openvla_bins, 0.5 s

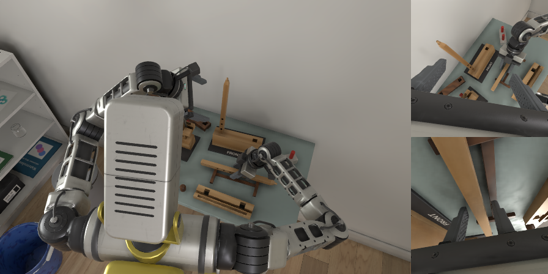R 116 133 1123, -46 39 80, -32 76 -56, 40. L -7 -110 860, 63 17 76, 7 96 -27, 110. Base. Camera 1006, -1 -59 -80

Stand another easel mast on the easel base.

128 128 128 128 128 128 1 128 128 128 128 128 128 255 128 128 128
